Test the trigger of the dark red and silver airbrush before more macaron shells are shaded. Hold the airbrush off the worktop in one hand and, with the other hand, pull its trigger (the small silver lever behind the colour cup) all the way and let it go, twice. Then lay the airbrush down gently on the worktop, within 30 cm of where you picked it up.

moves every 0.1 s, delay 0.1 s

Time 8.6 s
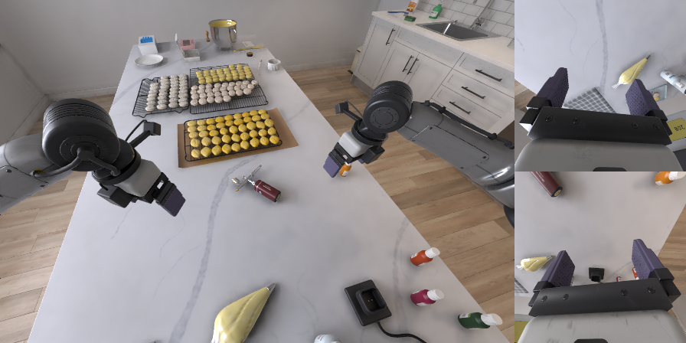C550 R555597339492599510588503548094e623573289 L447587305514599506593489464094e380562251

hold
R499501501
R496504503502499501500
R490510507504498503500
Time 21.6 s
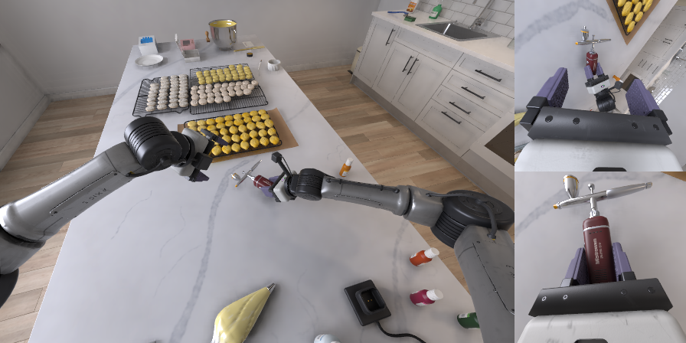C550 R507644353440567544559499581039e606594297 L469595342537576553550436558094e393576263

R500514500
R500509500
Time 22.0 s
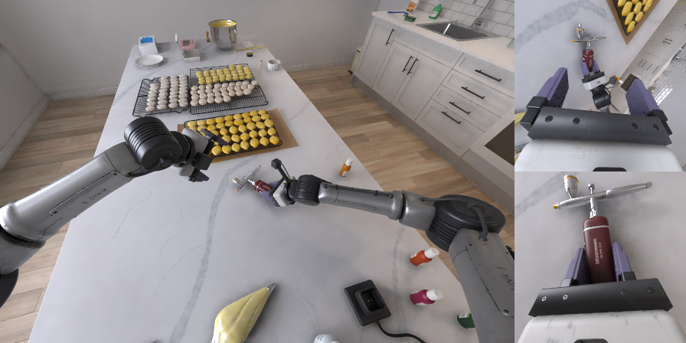C550 R507650353440567544559499581039e605598297 L469595342537576553550436558094e393576263

hold
R500501500500500501522
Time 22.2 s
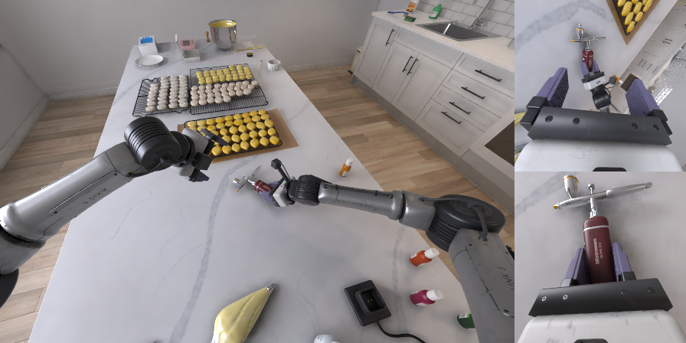C550 R507650353440567544559499581039e605598297 L469595342537576553550436558094e393576263

hold
hold
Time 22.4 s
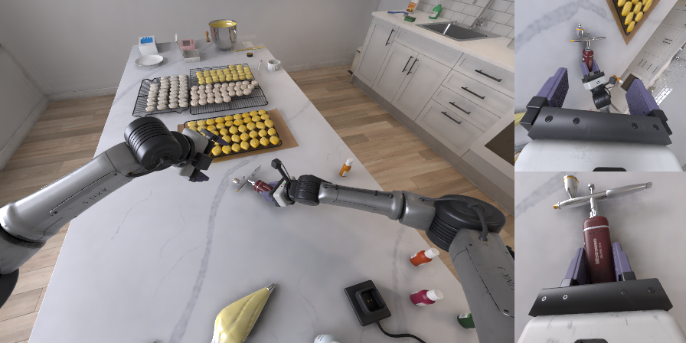C550 R507650353440567544559500581039e605598297 L469595342537576553550436558094e393576263

hold
hold
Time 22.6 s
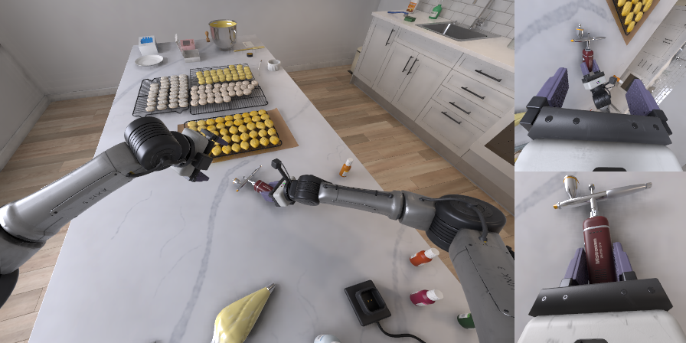C550 R507650353440567544559500581045e605598297 L469595342537576553550436558094e393576263

hold
hold
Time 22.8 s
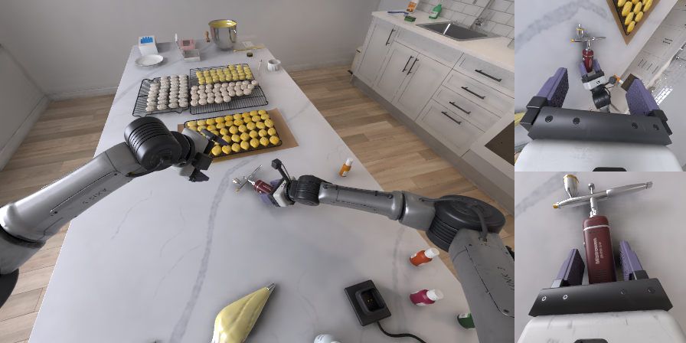C550 R507650353440567544559500581058e605598297 L469595342537576553550436558094e393576263

hold
R500498500500500500533
R504490497
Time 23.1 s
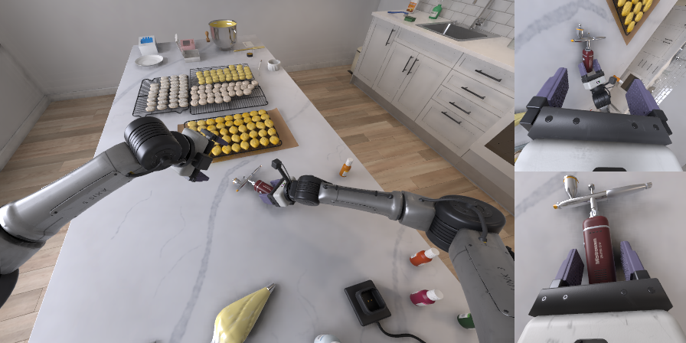C550 R507650353440567544559500581061e605598297 L469595342537576553550436558094e393576263

R509480493
R514471491
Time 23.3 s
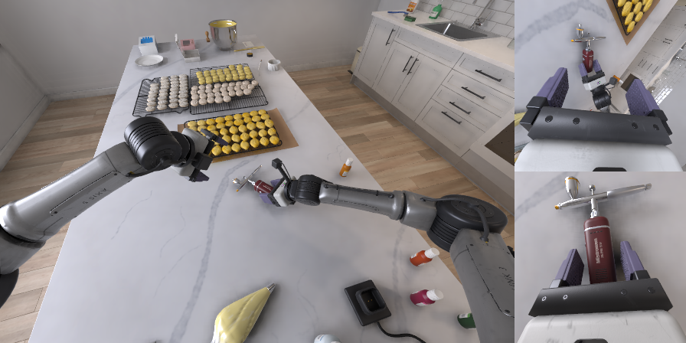C550 R508648353440567544559500581062e606597296 L468595342537576553550436558094e393576263

R516465490
R517463489
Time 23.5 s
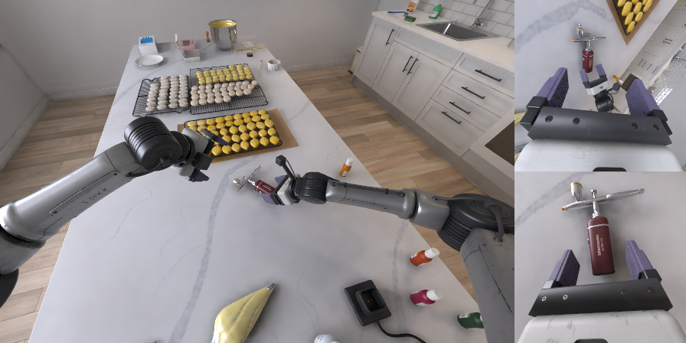C550 R511642351440567544559500581080e610594295 L469595342537576553550436558094e393576263

R516464488
R514467489
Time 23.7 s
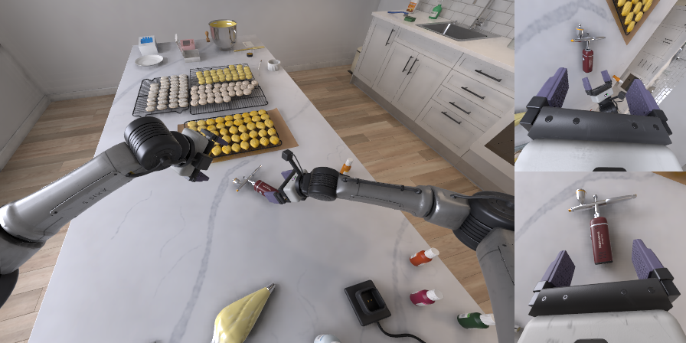C550 R514634348440567544559500581094e615589293 L469595342537576553550436558094e393576263

R511474492
R506485496
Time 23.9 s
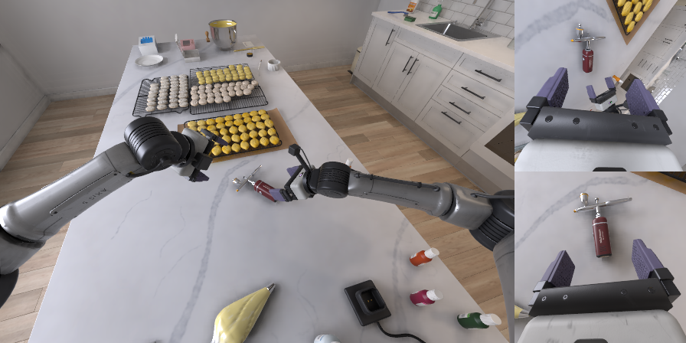C550 R518626345440567544559500581094e619585291 L469595342537576553550436558094e393576263

hold
hold
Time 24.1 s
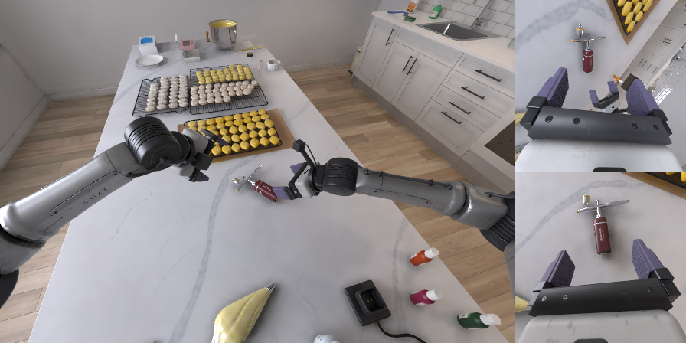C550 R519622344440567544559500581094e621583290 L469595342537576553550436558094e393576263

hold
hold
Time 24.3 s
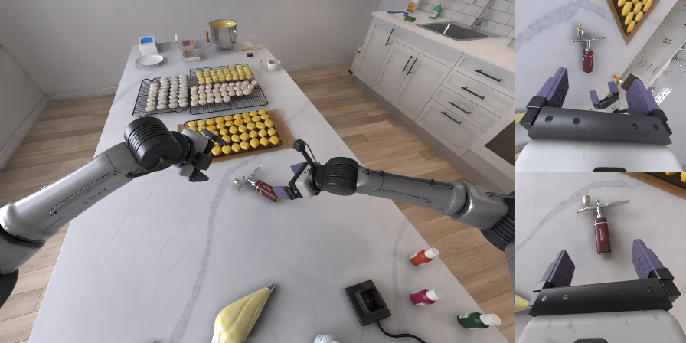C550 R519622344440567544559500581094e621583290 L469595342537576553550436558094e393576263

hold
hold
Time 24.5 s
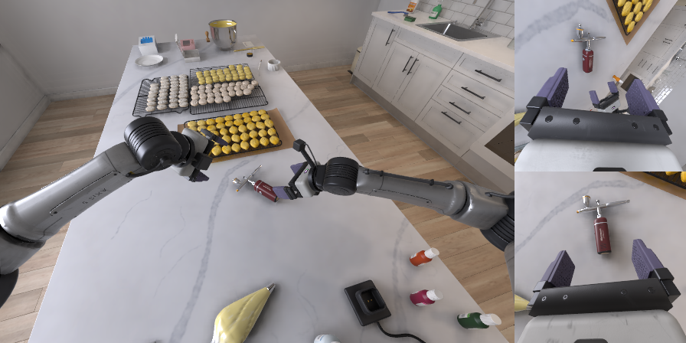C550 R519622344440567544559500581094e621583290 L469595342537576553550436558094e393576263

hold
hold
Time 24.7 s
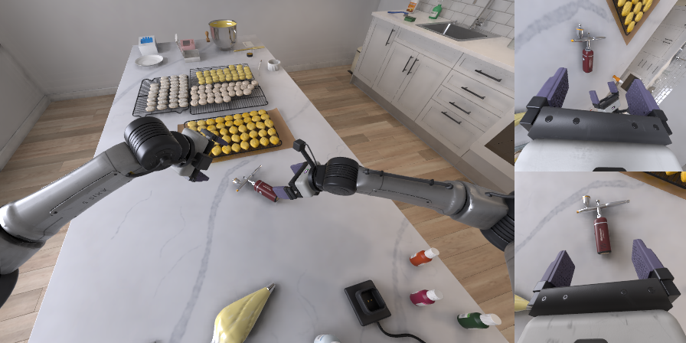C550 R519622344440567544559500581094e621583290 L469595342537576553550436558094e393576263

hold
hold
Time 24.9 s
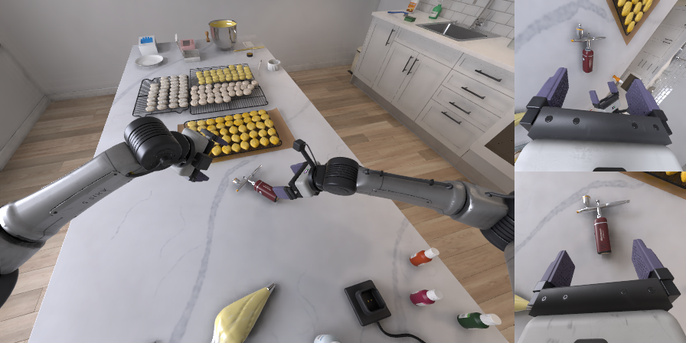C550 R519622344440567544559500581094e621583290 L469595342537576553550436558094e393576263

done
